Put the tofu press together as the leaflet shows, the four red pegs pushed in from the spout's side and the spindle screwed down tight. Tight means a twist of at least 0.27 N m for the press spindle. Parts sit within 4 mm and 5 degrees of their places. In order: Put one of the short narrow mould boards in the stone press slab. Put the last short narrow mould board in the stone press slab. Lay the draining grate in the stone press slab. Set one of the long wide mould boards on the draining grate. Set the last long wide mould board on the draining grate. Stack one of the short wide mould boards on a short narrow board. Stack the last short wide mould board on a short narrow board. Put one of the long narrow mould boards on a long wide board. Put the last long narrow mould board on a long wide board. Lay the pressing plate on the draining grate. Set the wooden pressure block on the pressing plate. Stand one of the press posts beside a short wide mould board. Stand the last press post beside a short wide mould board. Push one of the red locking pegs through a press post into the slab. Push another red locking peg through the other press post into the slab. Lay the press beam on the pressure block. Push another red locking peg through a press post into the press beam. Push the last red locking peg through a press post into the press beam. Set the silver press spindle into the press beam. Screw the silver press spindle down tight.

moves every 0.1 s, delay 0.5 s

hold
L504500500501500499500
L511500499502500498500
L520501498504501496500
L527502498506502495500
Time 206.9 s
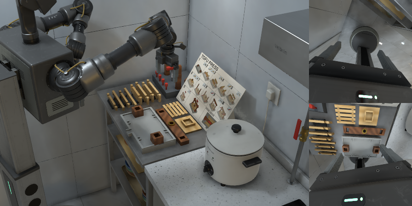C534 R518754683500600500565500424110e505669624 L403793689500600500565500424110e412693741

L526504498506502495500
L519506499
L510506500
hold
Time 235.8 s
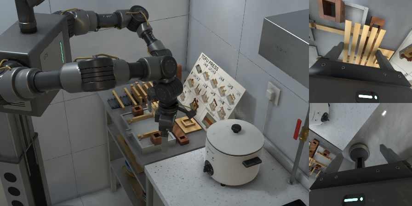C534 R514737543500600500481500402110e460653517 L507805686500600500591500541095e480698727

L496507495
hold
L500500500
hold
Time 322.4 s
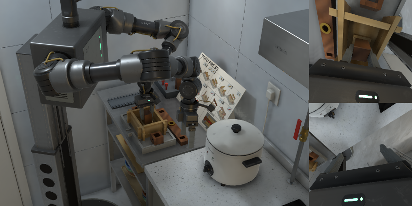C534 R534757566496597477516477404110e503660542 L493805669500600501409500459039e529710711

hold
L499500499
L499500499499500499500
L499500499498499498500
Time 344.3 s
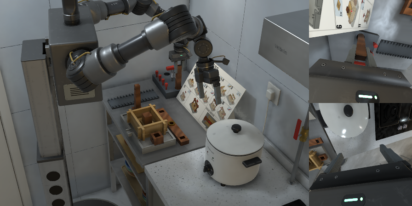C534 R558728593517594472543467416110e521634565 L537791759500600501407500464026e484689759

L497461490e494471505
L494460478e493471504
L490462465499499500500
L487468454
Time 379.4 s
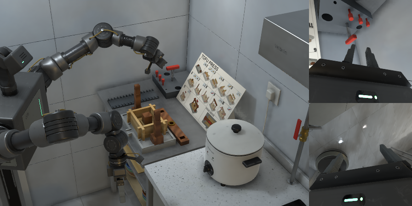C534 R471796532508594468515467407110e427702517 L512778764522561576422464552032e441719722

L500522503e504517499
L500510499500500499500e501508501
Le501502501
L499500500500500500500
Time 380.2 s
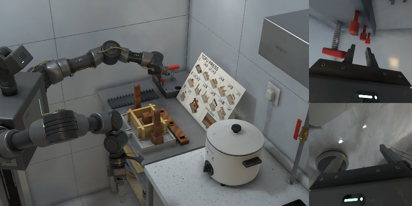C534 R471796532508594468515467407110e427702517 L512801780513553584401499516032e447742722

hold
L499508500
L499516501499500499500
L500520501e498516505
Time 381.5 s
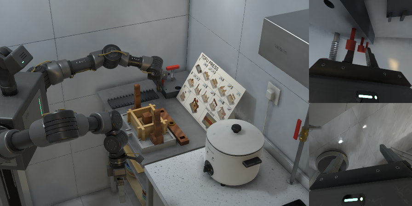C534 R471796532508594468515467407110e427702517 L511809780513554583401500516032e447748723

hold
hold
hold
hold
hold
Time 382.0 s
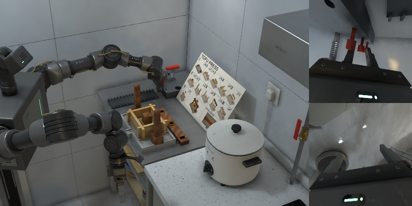C534 R471796532508594468515467407110e427702517 L511809780513554583401500516025e447748723

L500492500
L500483500
L499475500
L500470500500500501500
L505465503499503503500
L511462504499507506500
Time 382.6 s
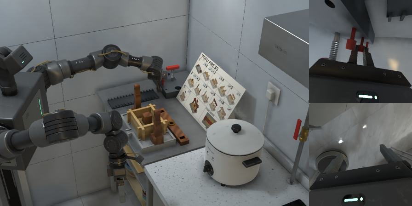C534 R471796532508594468515467407110e427702517 L511809780513554583401500516016e447748723

L514459500498516511500
L515457492497524516500
L513457483496529518500
L510462476496531518500
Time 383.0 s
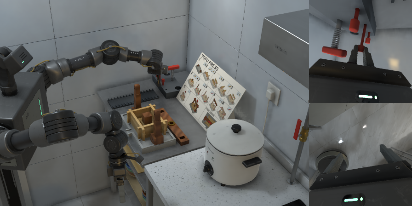C534 R471796532508594468515467407110e427702517 L512798780513554583401499517016e446742724

L508467471498532516500
L507471467499533515500
L505474462500534513500e478474512
L503475458500535512500
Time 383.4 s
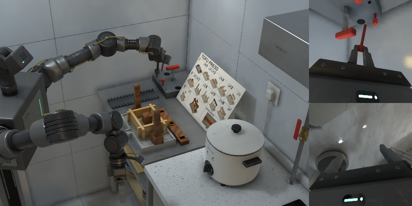C534 R471796532507594468515467407110e427702517 L518781779524560576411483541016e443731725

L500477454501535511500
L498479449503535509500
L495481445504535508500
L493483440506536507500
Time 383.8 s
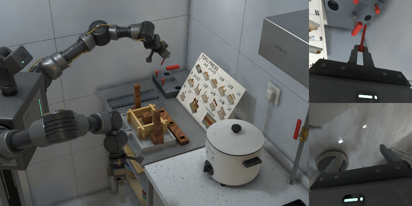C534 R471796532507594468515467407110e427702517 L521768766540570559445467576016e434719731

L490485437507535506500
L487488434508534504500e489487501
L485492434510533504500
L483495434511531503500
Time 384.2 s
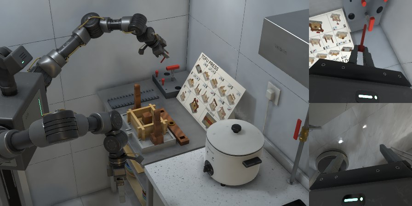C534 R471796532508594468515467407110e427702517 L521759747554575538493459591016e426710735

L482498434512529503500
L480501434514528503500
L479504435515526503500
L478508437516524502500e509482473
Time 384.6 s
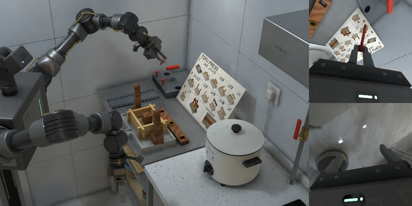C534 R471796532507594468515467407110e427702517 L516753721563576518539450577016e420705737

L477512438517523503500e511481466
L475516439518523504500e514482460
L474520442519522504500e516484454
L474525446521522505500e517486449
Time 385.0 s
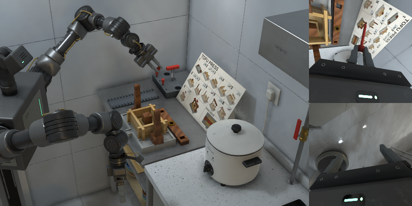C534 R471796532508594468515467407110e427702517 L508752694564576506567440544016e420700733

L474531450522521506500e519491443
L473537453522521507500e520496439
L474542458523522508500e520502437
L475547462524523509500e520509435
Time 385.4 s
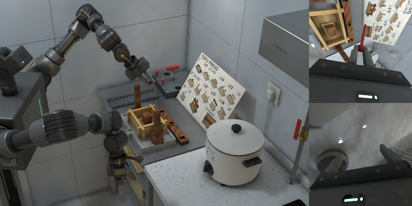C534 R471796532508594468515467407110e427702517 L499757669563578504578437503016e425693719

L478552466524523509500e520518438
L482555471522524510500e519526442
L488558477521524510500
L495558482518523509500
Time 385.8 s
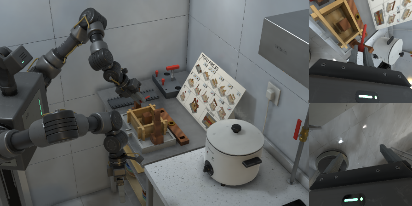C534 R471796532508594468515467407110e427702517 L488771648558580511577449461016e432688696

L502553488513518507500
L508543492509512505500
L510529497505507502500
L508519499502504501500
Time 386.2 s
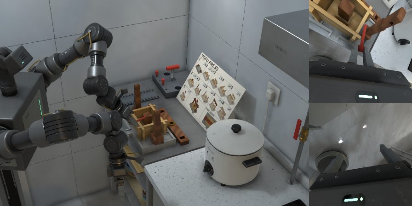C534 R471796532508594468515467407110e427702517 L479793635552583520562479424016e441695670

L505509500500502500500
hold
hold
hold
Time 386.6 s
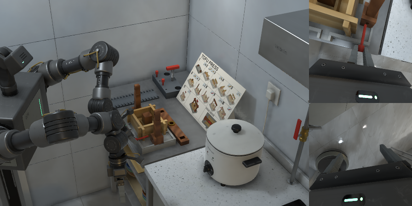C534 R471796532508594468515467407110e427702517 L481813630549584523544499410016e448710657

hold
hold
hold
L500499500500500501500
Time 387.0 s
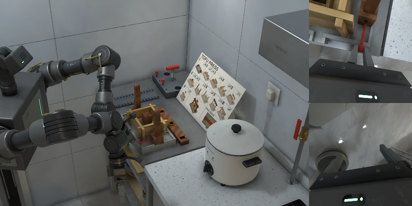C534 R471796532508594468515467407110e427702517 L483817630550584523541500409016e450715656

L501498501
L503498502
L505499503
L506500503
L505500502
L505500502
L505500502
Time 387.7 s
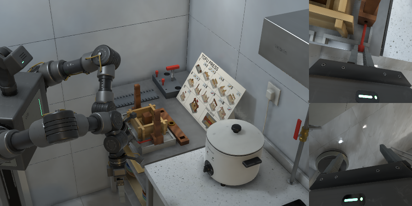C534 R471796532508594468515467407110e427702517 L483816630549584523541500409016e450715657

L505500503
L505500503
L505500502
L505500502
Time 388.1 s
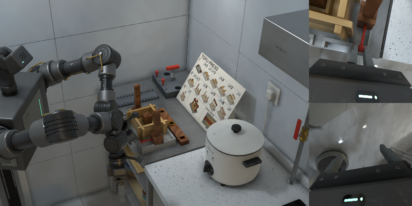C534 R471796532508594468515467407110e427702517 L485816631549584523541500409016e450715658

L505500502
L505500503
L505500503
L505500503500501500500
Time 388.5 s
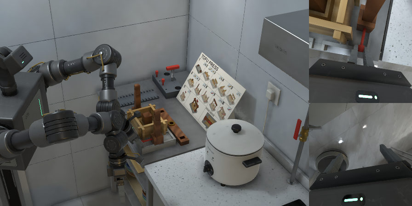C534 R471796532508594468515467407110e427702517 L488816632549584523541500409016e451715659

L505500502
L505500502
L506500502
L506500503
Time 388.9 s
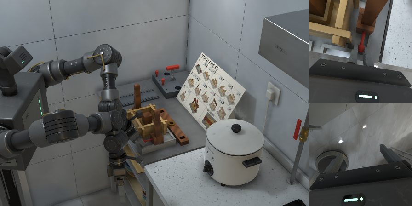C534 R471796532508594468515467407110e427702517 L490816633549584523541500409016e451715660

L505500502
L505500502
L505500502
L506500503
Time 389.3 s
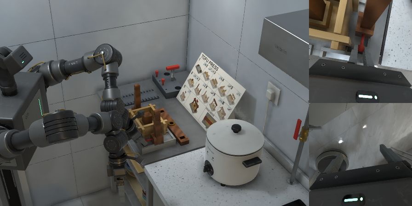C534 R471796532508594468515467407110e427702517 L492816634549584522541500409016e451716662

L506500503
L506500502
L505500502e503506507
L505500502e504508509
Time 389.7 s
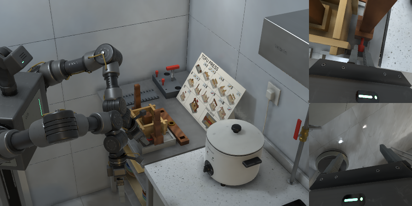C534 R471796532508594468515467407110e427702517 L494816635549584522541500409016e452716663

L506500503
L506500503500500500500
hold
hold
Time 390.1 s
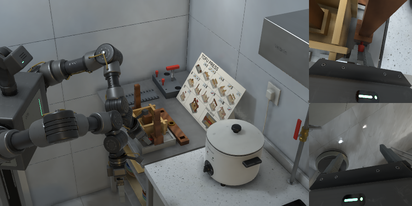C534 R471796532508594468515467407110e427702517 L496816636549584522541500409016e452717664

hold
hold
L501500500500500500510
L501500500500500500508
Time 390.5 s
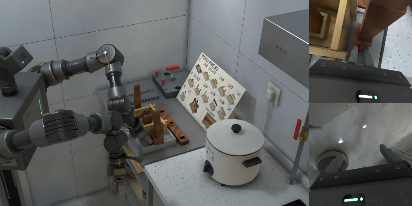C534 R471796532508594468515467407110e427702517 L498816637549584522541500409016e453719667

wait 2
L497500499
L490500496
L481496492499499500500
L474490488497497500500
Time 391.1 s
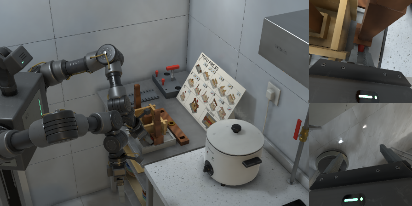C534 R471796532508594468515467407110e427702517 L498816637549584522541500409023e453719667

L476478489493493500500
L483463492488488501500
L493456503484483502500
L500458516483480503500
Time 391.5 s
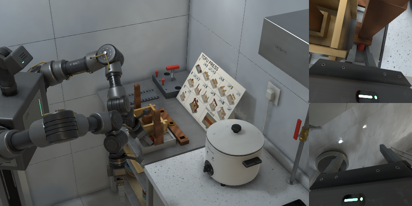C534 R471796532508594468515467407110e427702517 L497816637549584522541500409024e453719666

L507469532482478504530
L511481546480475505500
L517492555479473506500
L523498556479472507500e489515568
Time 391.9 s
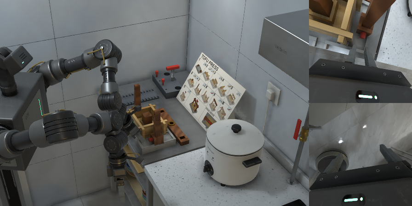C534 R471796532508594468515467407110e427702517 L488807632547586519550492414024e450712668

L530500552480471508500
L538500545481471509500
L546503538483471510500
L552506531484471511500
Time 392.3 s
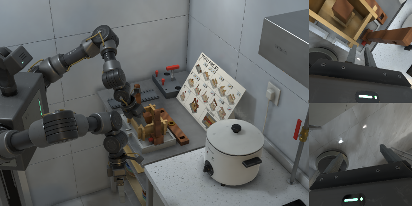C534 R471796532508594468515467407110e427702517 L490794644538592508574475438030e446706691

L549515524486472511500
L542529518487473511500
L529539511490478510500
L517542506493484508500
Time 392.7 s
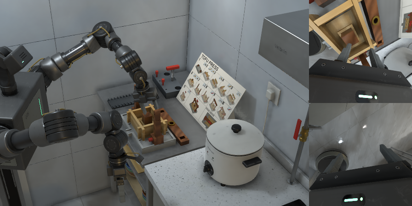C534 R471796533508594468515467407110e427702517 L502793665526596494595473482054e443713713

L508536502496491504500
L503527500499496501500
L501515500500499500500
L500506499500500500500
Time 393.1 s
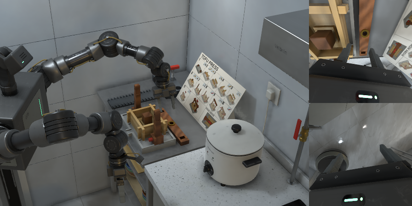C534 R471796532508594468515467407110e427702517 L521799676515597481596490525054e450725706

hold
R500500500
hold
hold
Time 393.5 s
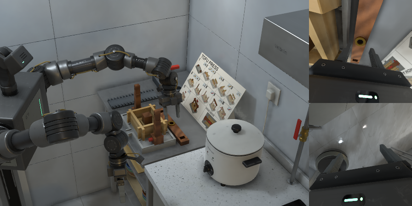C534 R471796532508594468515467407110e427702517 L526814678511597476591500541054e455737700

L499506500
L499512499
L499519500
L500520500
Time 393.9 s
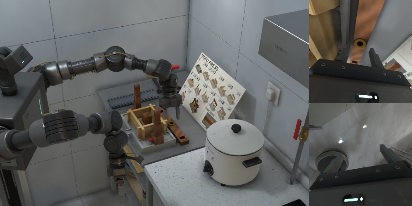C534 R471796532508594468515467407110e427702517 L526816678511597476591500541054e456738699

L500519500
L500513500
L499507500
L499503500
L500501500
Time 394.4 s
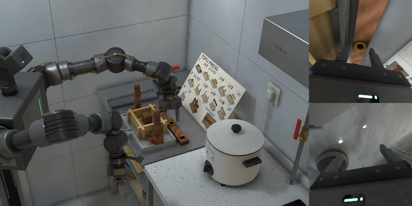C534 R471796532508594468515467407110e428702517 L526820678511597476591500541054e456741700

hold
hold
L500499500500500500480
hold
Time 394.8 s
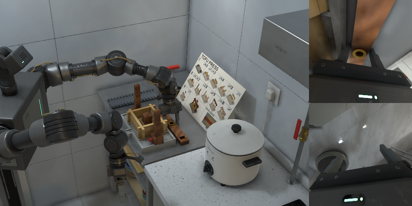C534 R471796532508594468515467407110e428702517 L526826678511597476591500541054e456745700

hold
L500500500
hold
hold
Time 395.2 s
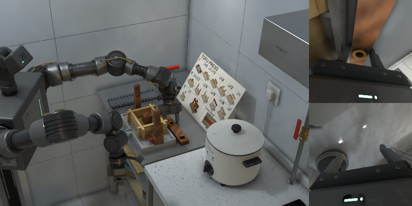C534 R471796532508594468515467407110e428702517 L526827678511597476591500541054e456745700

L500491500
L500481500
L499467500
L497456499
L496443498
L495437498
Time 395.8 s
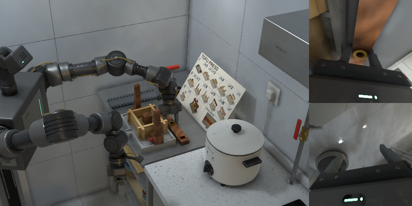C534 R471796532508594468515467407110e428702517 L526827678511597476591500541046e456745700

L491433497
L486433496
L479436493
L471442491e478457512
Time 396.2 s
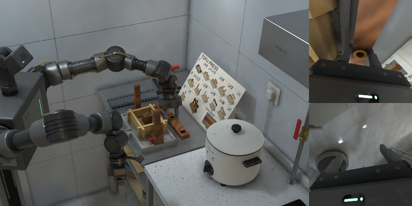C534 R471796532507594468515467407110e428702517 L526815678511597476591500541046e455737701

L460454488e471459526
L452467485e469469535
L451481485e473481535
L456491487e477487528
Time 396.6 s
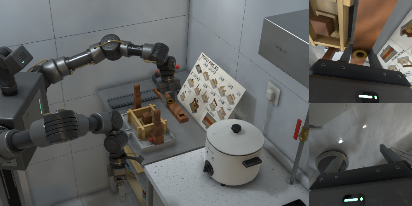C534 R471796532507594468515467407110e428702517 L522789677511596476591500541046e451721700

L470502490e485494519
L483509493
L493509497
hold
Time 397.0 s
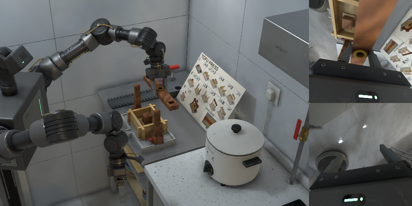C534 R471796532507594468515467407110e428702517 L507769672511597477591499541046e440705709

hold
hold
hold
hold
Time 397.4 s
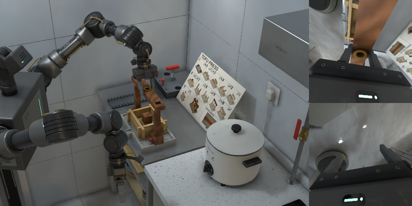C534 R471796532508594468515467407110e427702517 L494769668511597476591500541046e434702718

hold
L499500499
L499501499
L499503500
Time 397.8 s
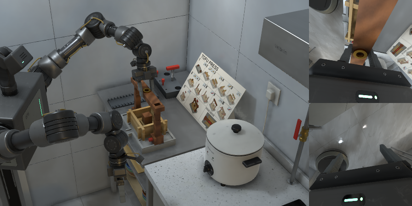C534 R471796532508594468515467407110e427702517 L494770668511597476591500541046e434703719

L499504500
L499505500
L500505500
L500505500
L500505500
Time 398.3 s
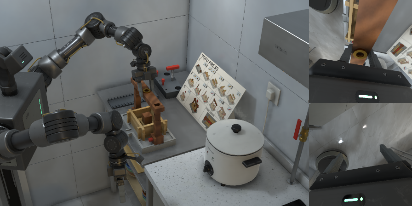C534 R471796532508594468515467407110e427702517 L494770668511597476591500541046e434703719

L499505500
L499505500
L500505500
L500505500
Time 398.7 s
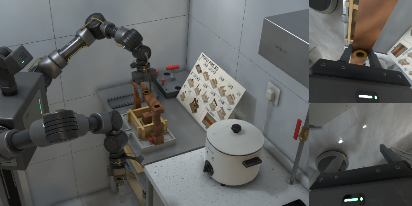C534 R471796532508594468515467407110e427702517 L494773668511597476591500541046e434704720

L499504500
L499504500
L499505500
L500505500
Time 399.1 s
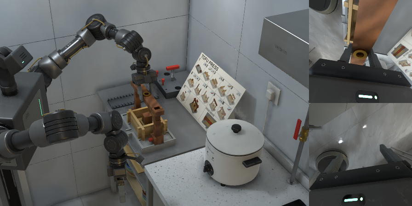C534 R471796532508594468515467407110e427702517 L494775668511597476591500541046e435706720

L500505500
L500505500
L499505500
L499505500
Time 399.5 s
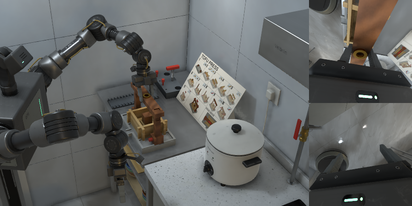C534 R471796532508594468515467407110e427702517 L494778668511597476591500541046e435707721

L500505500
L500505500
L500505500
L499505500
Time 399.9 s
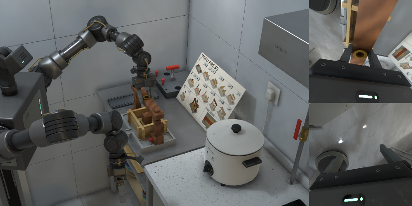C534 R471796532508594468515467407110e427702517 L494780668511597476591500541046e436709721

L499505500
L499504500
L500502500
hold
